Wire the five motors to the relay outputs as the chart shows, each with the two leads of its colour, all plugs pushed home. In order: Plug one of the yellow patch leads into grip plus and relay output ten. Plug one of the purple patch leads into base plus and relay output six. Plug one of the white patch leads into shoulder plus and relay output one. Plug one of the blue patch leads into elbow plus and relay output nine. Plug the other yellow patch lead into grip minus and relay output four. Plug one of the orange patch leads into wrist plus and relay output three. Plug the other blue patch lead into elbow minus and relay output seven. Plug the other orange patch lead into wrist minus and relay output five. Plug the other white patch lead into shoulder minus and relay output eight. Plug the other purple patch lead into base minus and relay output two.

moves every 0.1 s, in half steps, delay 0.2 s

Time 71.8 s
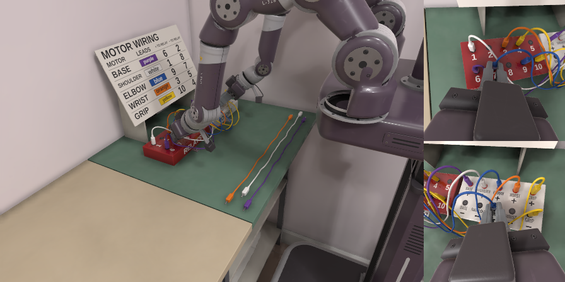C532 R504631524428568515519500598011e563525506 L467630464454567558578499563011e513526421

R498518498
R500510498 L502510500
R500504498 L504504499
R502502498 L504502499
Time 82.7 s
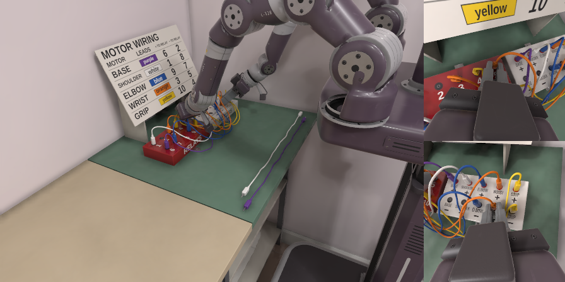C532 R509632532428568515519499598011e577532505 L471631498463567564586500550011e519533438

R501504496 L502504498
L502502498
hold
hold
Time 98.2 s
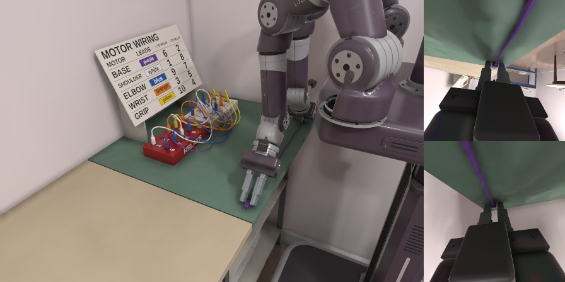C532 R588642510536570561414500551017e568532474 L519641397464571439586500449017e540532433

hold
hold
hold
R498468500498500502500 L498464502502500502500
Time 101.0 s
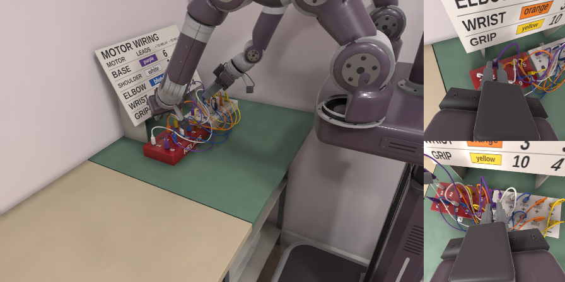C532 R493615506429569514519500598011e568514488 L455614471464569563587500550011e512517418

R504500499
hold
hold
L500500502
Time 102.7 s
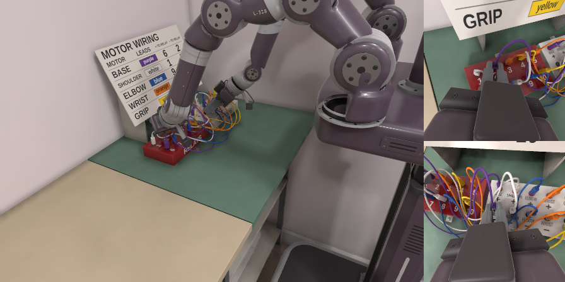C532 R493629506429569515520499598011e563526489 L455628471464568563586499550011e509529420

R502528500 L502528502
R500526500 L502526502
R500524500 L502524502
hold
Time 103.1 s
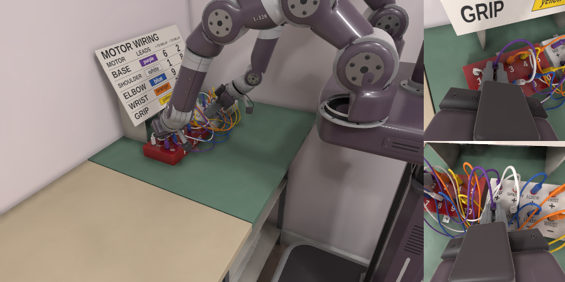C532 R493632506428567516520499598011e562530489 L455630471463567564586500550011e508532420

R502508500 L502510500
R504502499 L504502499
R504500499 L504500499
hold
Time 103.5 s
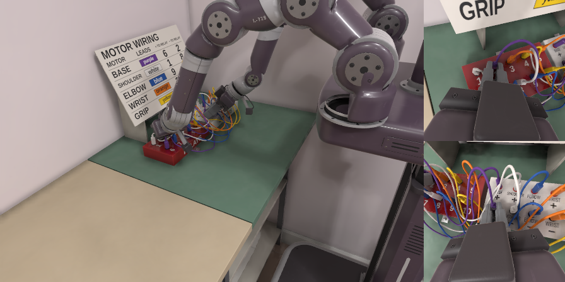C532 R493632506429568515520499598011e562529489 L455631471464568563586499550011e508532420

hold
R504500499500500500511 L504500499500500500511
hold
hold
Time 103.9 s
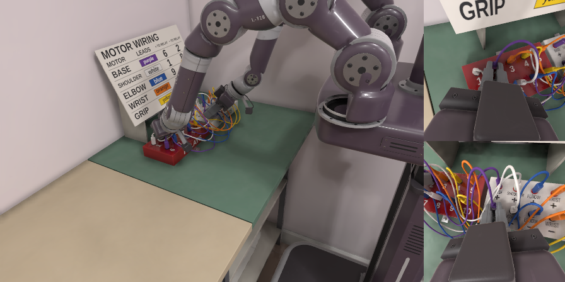C532 R493633506429569515520499598021e562529489 L455631471464568563586499550019e508532420

hold
R512486498 L508488490
R530462495 L518464474
R549438491 L529438458
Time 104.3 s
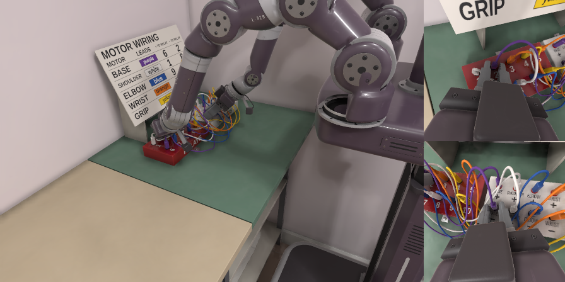C532 R494632506429569515520499598022e562528489 L455631471464568563586499550020e509531420

R565426488 L542422450
R576422491 L552420450
R578426494 L564426458
R583434499500500500516 L572432461500502498516
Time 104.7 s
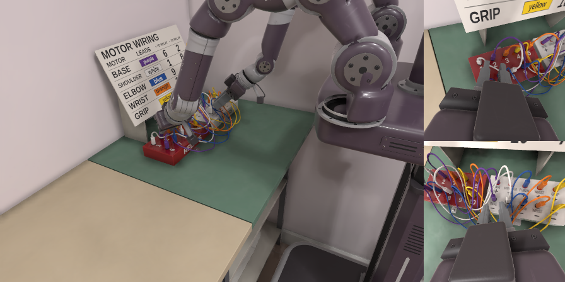C532 R506618504429569515520499598022e572513488 L463616461463568563586500551022e515515413

R589442500 L580440459
R587452499500500498519 L578452462500502500529
R577464498 L569464465
R553478499 L547478477
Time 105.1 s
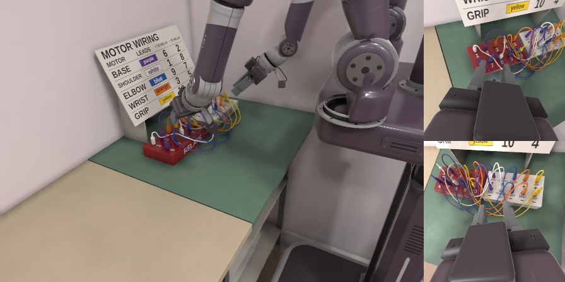C532 R524605503429569515520499598052e587500486 L478604452463568563586500550052e526501407

R524492500500500500500 L523490490500500498500
L506498499
hold
hold
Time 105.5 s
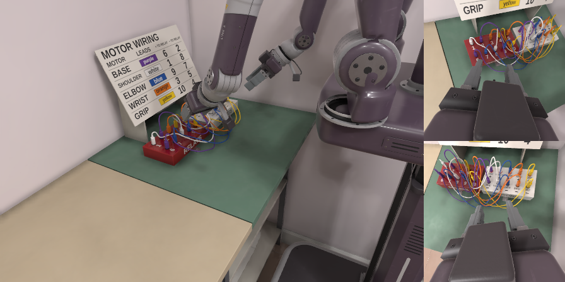C532 R531603503429569515520499598052e591497486 L484601449464569563586499551052e531498405

hold
hold
R504496499 L504496497
R504496499 L504496497
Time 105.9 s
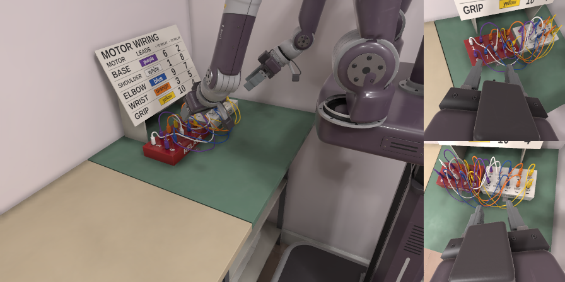C532 R530603503429569515520499598052e591497486 L484601450464569563586499550052e531498405

hold
hold
R502498500
hold
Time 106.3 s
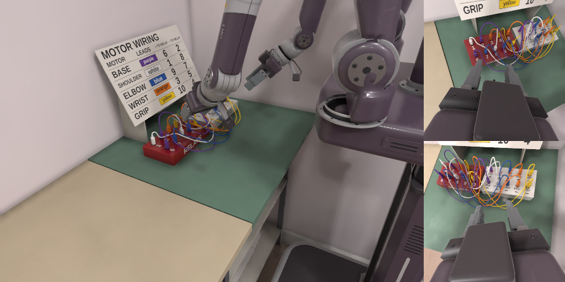C532 R531602503429569515520499598052e592496486 L484601449464569563586499550052e531497405

hold
hold
hold
hold
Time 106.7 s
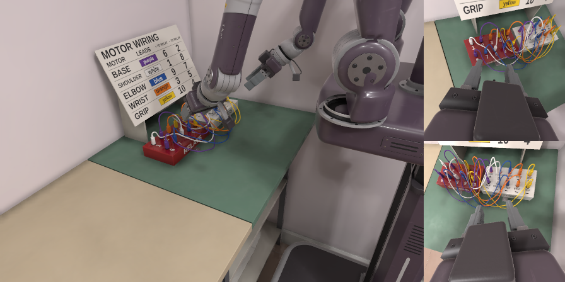C532 R531602503429569515520499598052e592496486 L484601449464569563586499550052e531497405

hold
hold
hold
hold
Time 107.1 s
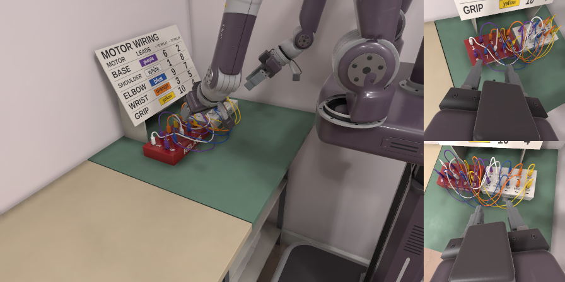C532 R531602503429569515520499598052e592496486 L484601449464569563586499550052e531497405

done
